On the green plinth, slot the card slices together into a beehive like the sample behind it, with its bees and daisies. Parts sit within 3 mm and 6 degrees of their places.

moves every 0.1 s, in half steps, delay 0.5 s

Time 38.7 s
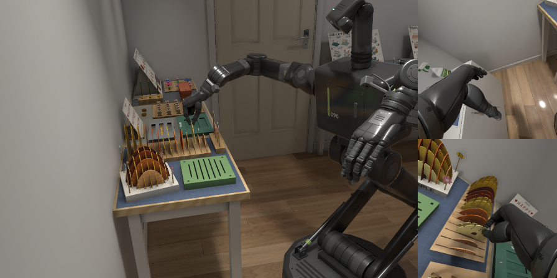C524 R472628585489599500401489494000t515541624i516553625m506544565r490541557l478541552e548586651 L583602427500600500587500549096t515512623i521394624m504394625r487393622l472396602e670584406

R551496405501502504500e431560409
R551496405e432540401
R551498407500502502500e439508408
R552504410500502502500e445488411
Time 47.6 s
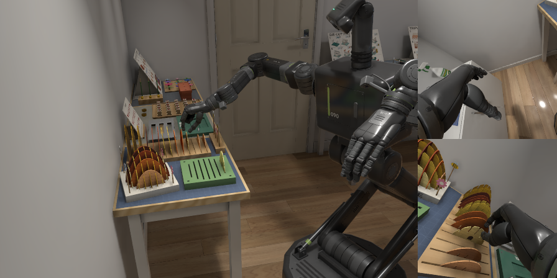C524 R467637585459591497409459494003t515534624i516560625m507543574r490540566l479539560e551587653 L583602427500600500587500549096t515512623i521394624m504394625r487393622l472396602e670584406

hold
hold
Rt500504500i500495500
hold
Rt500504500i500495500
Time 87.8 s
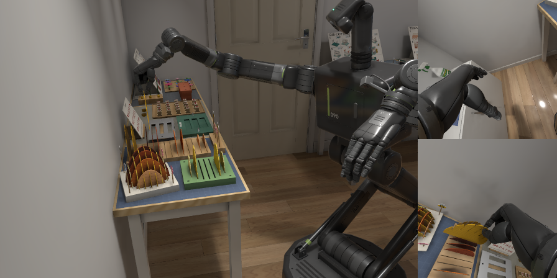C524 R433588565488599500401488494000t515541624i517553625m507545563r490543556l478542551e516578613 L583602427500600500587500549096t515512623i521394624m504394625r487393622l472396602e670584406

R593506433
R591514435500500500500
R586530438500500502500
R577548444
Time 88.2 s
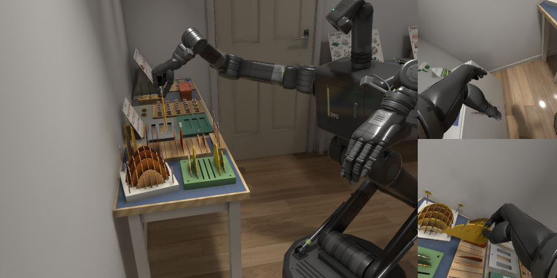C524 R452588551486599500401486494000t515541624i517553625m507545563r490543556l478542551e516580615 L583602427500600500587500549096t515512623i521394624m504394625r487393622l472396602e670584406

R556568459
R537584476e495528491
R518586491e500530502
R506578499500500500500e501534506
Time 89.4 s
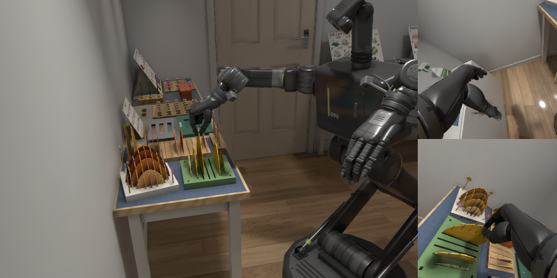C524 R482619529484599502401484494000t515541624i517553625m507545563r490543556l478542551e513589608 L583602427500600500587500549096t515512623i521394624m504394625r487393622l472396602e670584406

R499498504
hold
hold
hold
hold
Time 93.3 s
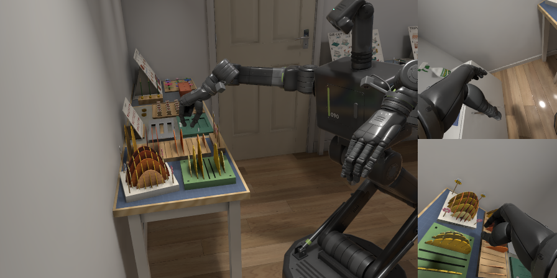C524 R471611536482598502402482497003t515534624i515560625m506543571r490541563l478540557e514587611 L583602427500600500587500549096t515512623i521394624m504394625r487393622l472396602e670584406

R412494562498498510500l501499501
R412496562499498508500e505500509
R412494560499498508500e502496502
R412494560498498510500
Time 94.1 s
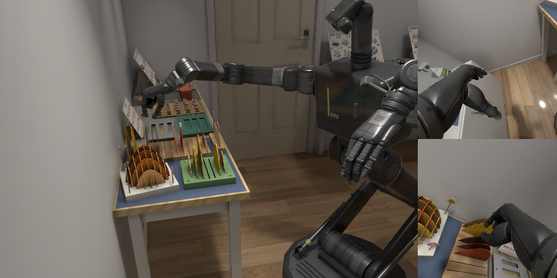C524 R433610561472596499404472495004t515533624i515560625m506543574r490540566l479539560e519589622 L583602427500600500587500549096t515512623i521394624m504394625r487393622l472396602e670584406

R484542509
R498524502500500502500
R502508500
hold
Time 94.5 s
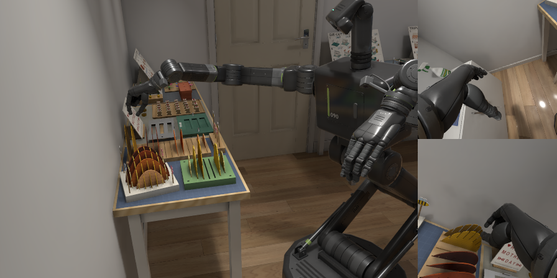C524 R416612573467595498406467494004t515533624i515560625m506543574r490540566l479539560e518589620 L583602427500600500587500549096t515512623i521394624m504394625r487393622l472396602e670584406

hold
hold
hold
hold
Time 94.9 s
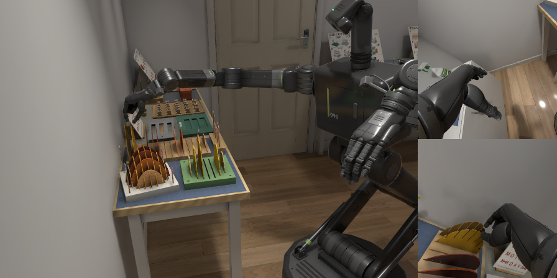C524 R412619575466594498406466494004t515533624i515560625m506543574r490540566l479539560e518592619 L583602427500600500587500549096t515512623i521394624m504394625r487393622l472396602e670584406

R502498498
hold
hold
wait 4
R502512500
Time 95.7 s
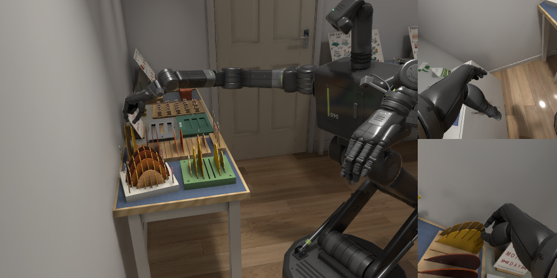C524 R412619574466594498406466494004t515533624i515560625m506543574r490540566l479539560e518593619 L583602427500600500587500549096t515512623i521394624m504394625r487393622l472396602e670584406

R502526500
R502532500
R502524500
R504514501
hold
R502496500
hold
Rt500502500i500497500
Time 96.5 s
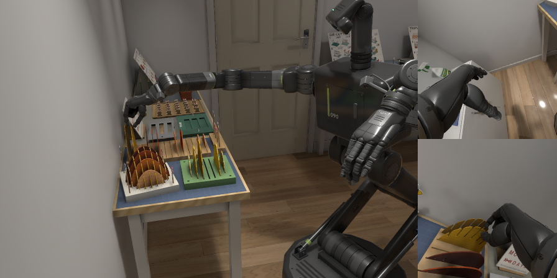C524 R412624574466594498406466494004t515533624i515560625m506543574r490540566l479539560e518594619 L583602427500600500587500549096t515512623i521394624m504394625r487393622l472396602e670584406

Rt500504500i501495500
Ri501495500
Rt500504500i501495500
Rt500503500i500495500
Rt500503501i500495500
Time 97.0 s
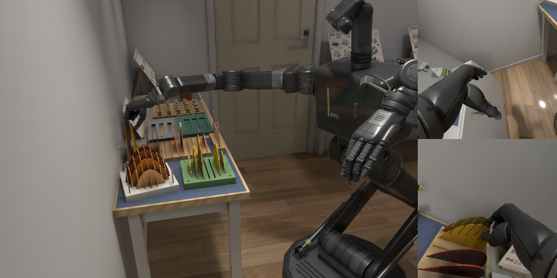C524 R412626574466594498406466494004t515533624i515560625m506543574r490540566l479539560e518595619 L583602427500600500587500549096t515512623i521394624m504394625r487393622l472396602e670584406

Rt500502500i500497499
R500492502500500488500t500504498i501494498
R496484501503500474500t501509496i502490496m500500497r500500497l500500498
R494476499502500468500t501512495i502487495l501500497
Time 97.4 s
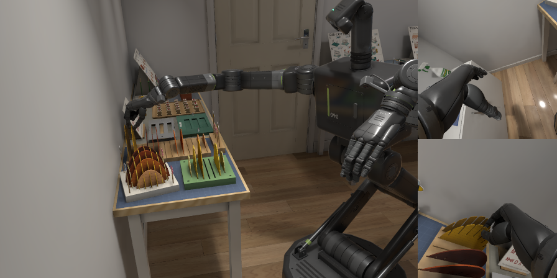C524 R412626574466594498406466494000t515537624i516555626m506543574r490540566l479539560e518595619 L583602427500600500587500549096t515512623i521394624m504394625r487393622l472396602e670584406

R498470498501500470500m500500497r500500497
R500462498501500480500m500500497r500500497l501501497e484464454
R502458500m500500497r500500497
R504470503m500500497r500500497l500500498
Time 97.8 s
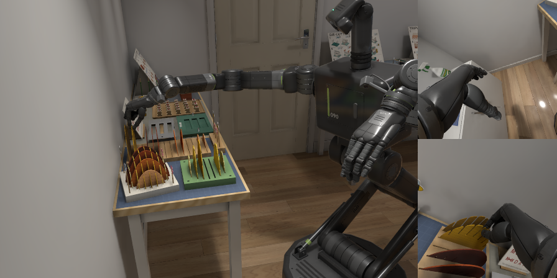C524 R412626574469595498405469494000t515539625i516553626m506543574r490540566l479539560e518595618 L583602427500600500587500549096t515512623i521394624m504394625r487393622l472396602e670584406

Rm500500497r500500497l500500498
hold
Rm500500497r500501498l500501498
R502494500
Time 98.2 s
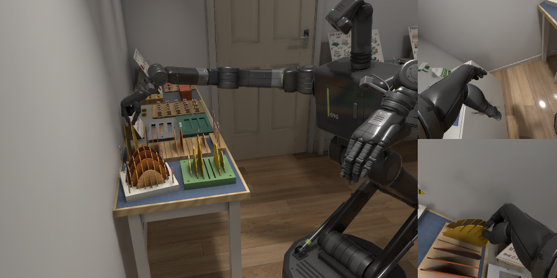C524 R412621574489599499401489494000t515540624i517551625m506543570r490540563l479539556e513588607 L583602427500600500587500549096t515512623i521394624m504394625r487393622l472396602e670584406

R502472500
R504448499t502511496m500501498r500501498l500501499
R511420494
R522406490
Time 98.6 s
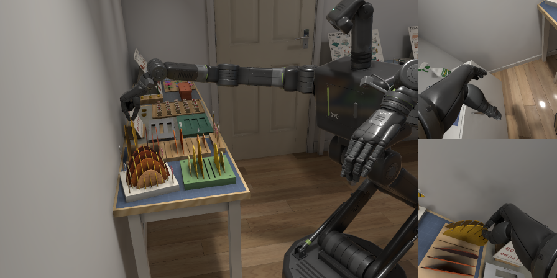C524 R412617574489599499401489494000t515540624i517551625m506543567r490539559l479540554e513586607 L583602427500600500587500549096t515512623i521394624m504394625r487393622l472396602e670584406

R545408477m500501499r499502499l500501499
R567424465500500502500
R583446458e519490544
R591466453500502502500e517494542
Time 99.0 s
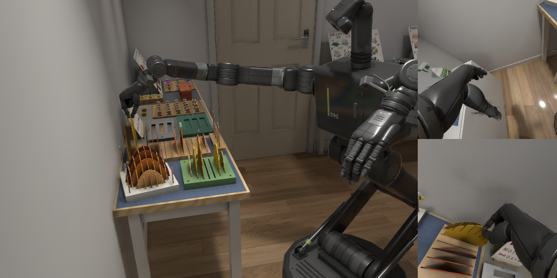C524 R412612574489599499401489494000t515540624i517551625m507544564r490540558l478541552e512584606 L583602427500600500587500549096t515512623i521394624m504394625r487393622l472396602e670584406

R599482446e518498538
R599488444500500502500
R599492444
R601494447498500500500
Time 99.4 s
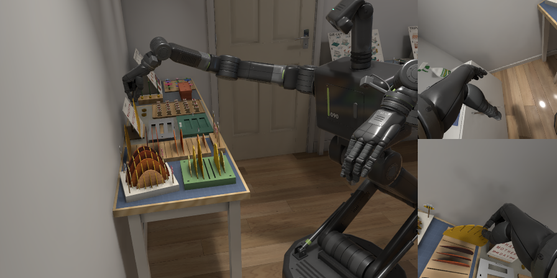C524 R420595569488599499401488494000t515539624i517551625m506545563r490542556l478542551e514579608 L583602427500600500587500549096t515512623i521394624m504394625r487393622l472396602e670584406

R601492445498500500500
R601490447500500502500
R601492445e496488489
R601494445498502500500e493482481
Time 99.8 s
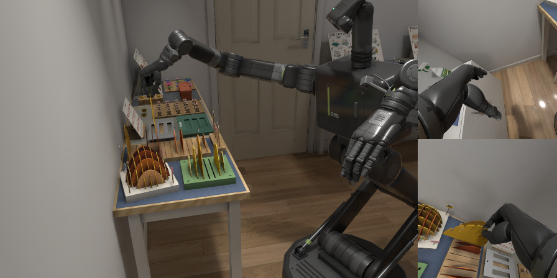C524 R440589559486599499401486495000t515539624i517551625m506545563r490543556l478542551e517578616 L583602427500600500587500549096t515512623i521394624m504394625r487393622l472396602e670584407

R601502445498502500500
R599512446
R588534452500500500500
R572556462500500500500e493494481
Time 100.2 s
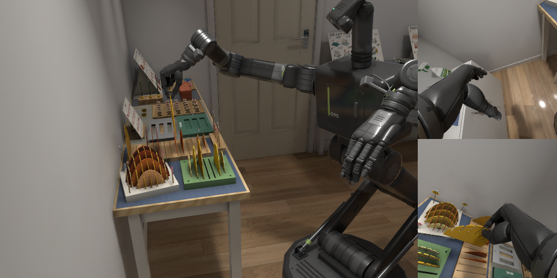C524 R460588548484599499401484495000t515539624i517551625m506545563r490543556l478542551e518578617 L583602427500600500587500549096t515512623i521394624m504394625r487393622l472396602e670584406

R547576476500500500500e497502491
R526584488e498518502
R511584498
R502578500
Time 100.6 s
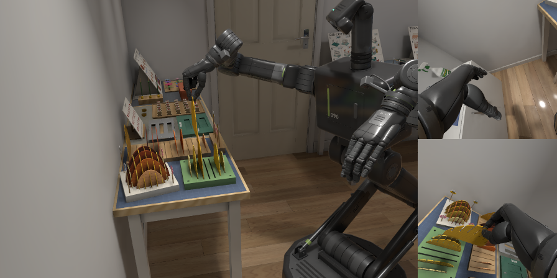C524 R480589537483598498402483496000t515539624i517551625m506545563r490543556l478542551e516575612 L583602427500600500587500549096t515512623i521394624m504394625r487393622l472396602e670584406

R500566502
R502552502
R502528502
hold
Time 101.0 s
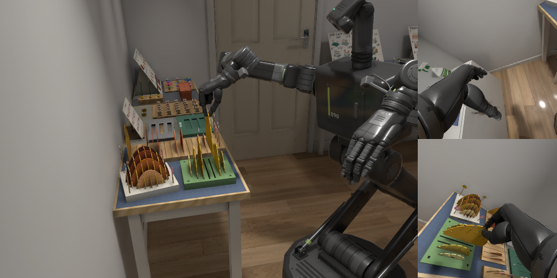C524 R491603531482598499402482496000t515539624i517551625m506545563r490543556l478542551e515577609 L583602427500600500587500549096t515512623i521394624m504394625r487393622l472396602e670584406

hold
hold
hold
R502498502
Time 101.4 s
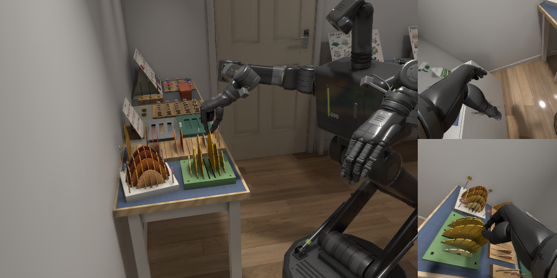C524 R491618531482598498402482496000t515539624i517551625m506545563r490543556l478542551e514583611 L583602427500600500587500549096t515512623i521394624m504394625r487393622l472396602e670584406

R499498504
hold
hold
R502498500
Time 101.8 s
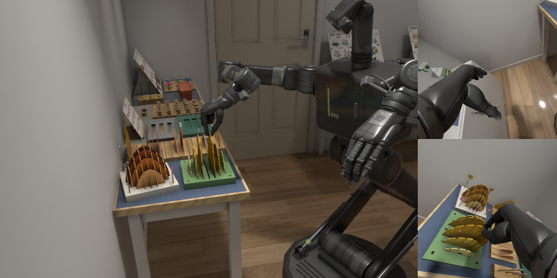C524 R491619531482598498402482496000t515539624i517551625m506545563r490543556l478542551e514584611 L583602427500600500587500549096t515512623i521394624m504394625r487393622l472396602e670584406

hold
hold
hold
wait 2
R502502502
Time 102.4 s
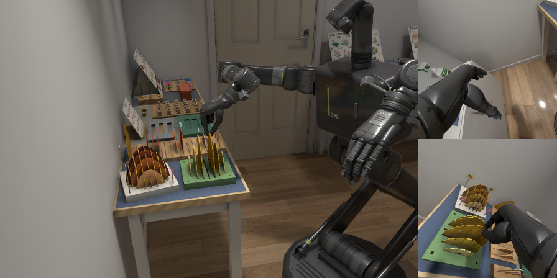C524 R491619531482598498402482496000t515539624i517551625m506545563r490543556l478542551e514584611 L583602427500600500587500549096t515512623i521394624m504394625r487393622l472396602e670584406

R502508502500502502500
R502510502
R502510502
R502510502
R502514502
R502516502
R500518502
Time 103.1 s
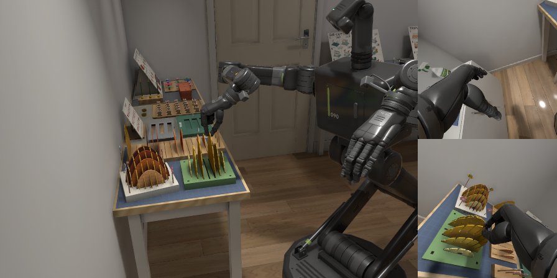C524 R491620531482598498402482497000t515539624i517551625m506545563r490543556l478542551e514584611 L583602427500600500587500549096t515512623i521394624m504394625r487393622l472396602e670584406

hold
hold
R502498500
hold
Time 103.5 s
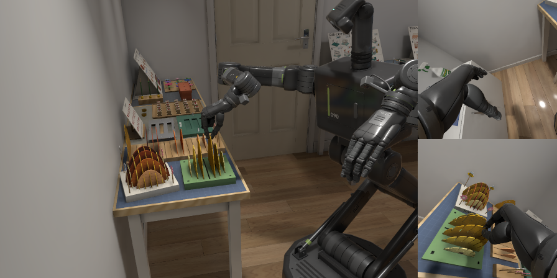C524 R491622531482598499402482497000t515539624i517551625m506545563r490543556l478542551e514586611 L583602427500600500587500549096t515512623i521394624m504394625r487393622l472396602e670584406

Rt502509497i502492497
Rt501503499i501497499
R500500502t500499500i500501500
R500498502i499501500
R502496502t500498500i499502500
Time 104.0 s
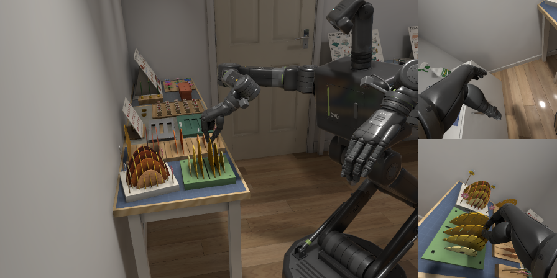C524 R491625531482598498402481497000t515539624i517551625m506545563r490543556l478542551e514587611 L583602427500600500587500549096t515512623i521394624m504394625r487393622l472396602e670584406

R502490502t500498500i500502500
R502480502t500496500i500504500
R500458502i499505500m500500502r500499501l500499501e502474502
R495438505t500498500i499505500m500501504r501497503l500500503
R475436514m500499504r500498506l500499504
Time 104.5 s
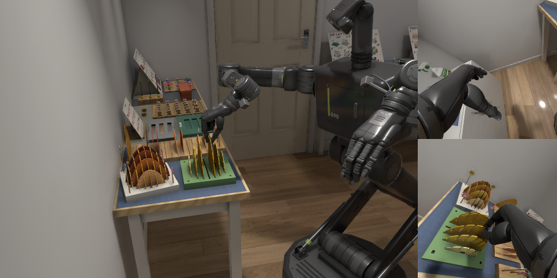C524 R491625531482598499402481497000t515538624i516553626m506545563r490543556l478542551e514587611 L583602427500600500587500549096t515512623i521394624m504394625r487393622l472396602e670584406

R455450525i500502500m500498507l501498506
R428466538m500499504r500500503
R412482548m500501504r500500502l500499502
R404492552500498502500m500500502r500500502l500500502
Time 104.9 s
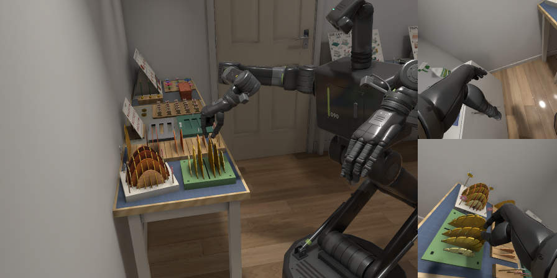C524 R491619531481598498402481497002t515534624i516557625m507545564r490542556l478542551e514585611 L583602427500600500587500549096t515512623i521394624m504394625r487393622l472396602e670584406

R402494552m500500502r500500502
R404494550m500500502r500500502
R406494551m500500502r500500502e506500511
R406494549500498502500r500500502l501499501e506496511
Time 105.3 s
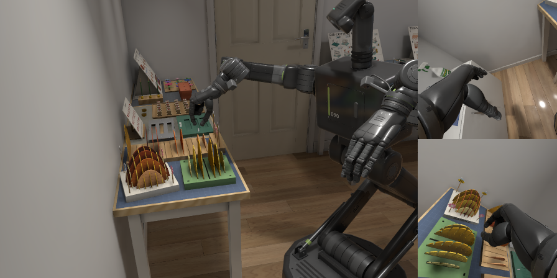C524 R480610536482598499402482497003t515534624i516560625m507544570r490540562l478540557e516581615 L583602427500600500587500549096t515512623i521394624m504394625r487393622l472396602e670584406

R404492550
R404492550
R404492548
R404494550501500504500
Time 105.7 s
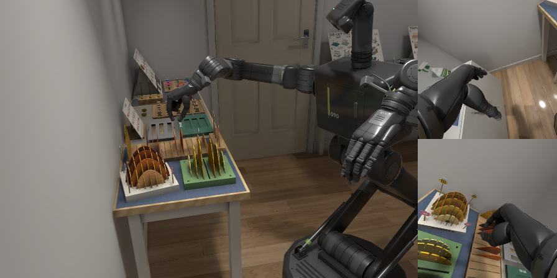C524 R459609547482598498402482496003t515534624i516560625m507544573r490540565l478540559e519583621 L583602427500600500587500549096t515512623i521394624m504394625r487393622l472396602e670584406

R404494548
R404494548500498502500
R407498547500498502500
R420514541
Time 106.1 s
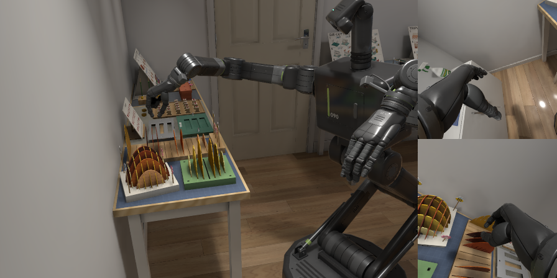C524 R439608557482598498402482495003t515534624i516560625m507544574r490540566l479539560e519583621 L583602427500600500587500549096t515512623i521394624m504394625r487393622l472396602e670584406

R438532532
R462544518e489510470
R483544507
R496526501
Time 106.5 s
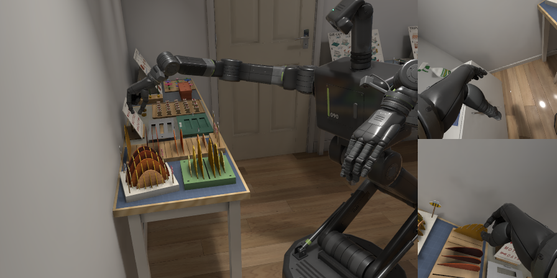C524 R418607567481598498402481494003t515534624i516560625m507544574r490540566l479539560e516583615 L583602427500600500587500549096t515512623i521394624m504394625r487393622l472396602e670584406

R500510500500500502500
R502498498
hold
hold
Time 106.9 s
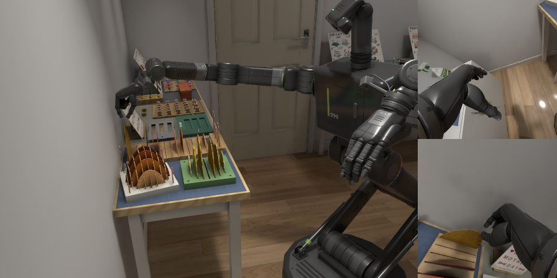C524 R407614573480598498402480494003t515534624i516560625m507544574r490540566l479539560e512584605 L583602427500600500587500549096t515512623i521394624m504394625r487393622l472396602e670584406

hold
hold
hold
hold
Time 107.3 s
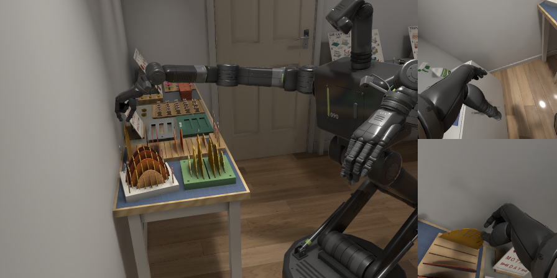C524 R406617573479598498402479494003t515534624i516560625m507544574r490540566l479539560e512586605 L583602427500600500587500549096t515512623i521394624m504394625r487393622l472396602e670584406

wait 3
R504512501
R504526501
R502532500
R502524500
R502514500
hold
hold
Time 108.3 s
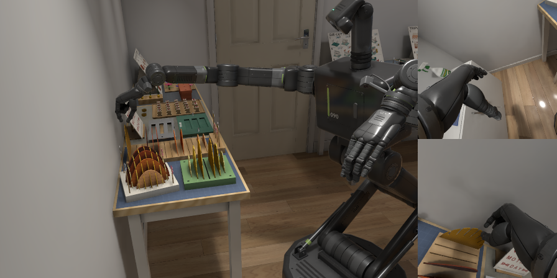C524 R406619573480598498402480494003t515534624i516560625m507544574r490540566l479539560e512586605 L583602427500600500587500549096t515512623i521394624m504394625r487393622l472396602e670584406

hold
Rt500503500i500496500
hold
Rt500503500i500495500
